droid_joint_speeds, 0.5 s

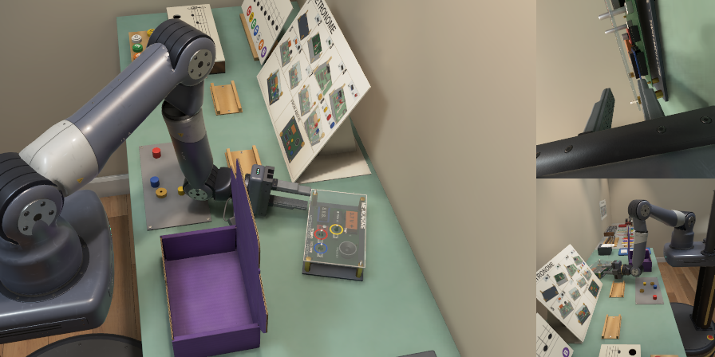R joints -35 79 92 54 -78 82, 579 147 58, 94 -31 -11, -11 3 -99, 34. Torso joints 566. Base. Camera 290 -728 1054, 16 68 -71, 98 -21 3

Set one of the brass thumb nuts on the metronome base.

[0.03, -0.55, 0.37, -0.53, 1.08, -0.27, 0.64, 0.000, 0.000, 0.000, 0.000]
